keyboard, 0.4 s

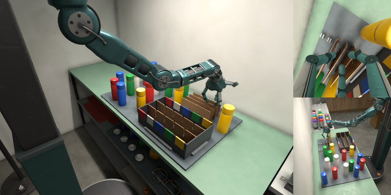R 374 500 784, 11 99 9, -77 14 -62, 39, tips 0 -28 153, 24 14 152, -24 14 153. Base. Camera 632, 0 52 85, 100 0 0

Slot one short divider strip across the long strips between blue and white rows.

> f30 w1 x12 thumb 0 8 0 index -5 -3 0 middle 7 -4 0
